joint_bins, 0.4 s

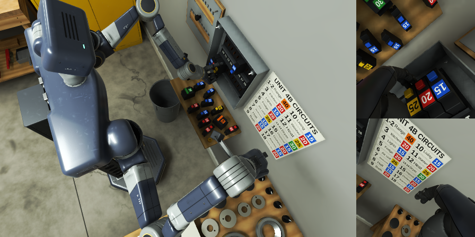R joints 89 93 -45 94 93 -97 7, 398 -439 1338, 0 0 -100, 100 0 0, 96, tips 15 -12 123, 24 105 124, 6 106 125, -10 40 66, -21 39 60. L joints 7 103 -126 85 43 -55 -73, 648 32 1130, 100 -3 0, 0 -2 100, 72, tips 15 -5 124, 24 -91 125, 6 -92 125, -10 -43 56, -22 -42 51. Torso joints 716. Base. Camera 141 -443 1989, 20 34 -92, 90 -44 3

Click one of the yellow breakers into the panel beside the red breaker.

127 128 128 128 128 128 128 255 128 128 128 128 128 128 128 128 128 128 128 128 128 128 128 134 129 133 158 119 106 152 255 128 140 127 128 117 128 128 116 128 128 129 131 128 129 129 128 128 128 128
